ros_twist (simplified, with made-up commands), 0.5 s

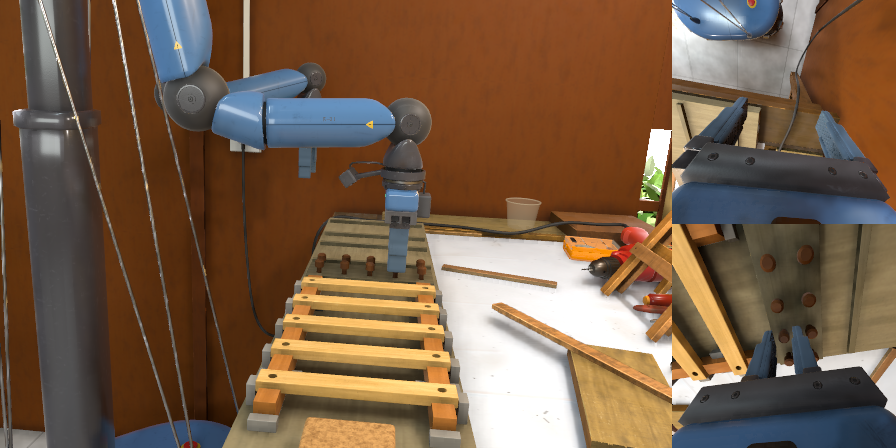R 466 -251 73, 0 0 -100, 22 98 0, 25. L 364 305 137, 0 -1 -100, 21 98 -1, 94. Base. Camera 241 -1128 349, 13 96 -24, 99 -13 4

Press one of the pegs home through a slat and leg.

right_twist: {linear: {x: 0.000, y: 0.000, z: -0.003}, angular: {x: 0.00, y: 0.00, z: 0.00}}
right_gripper: {position: 0.000}
left_twist: {linear: {x: 0.000, y: 0.000, z: 0.000}, angular: {x: 0.00, y: 0.00, z: 0.00}}
left_gripper: {position: 0.094}
cmd_vel: {linear: {x: 0.000, y: 0.000}, angular: {z: 0.000}}
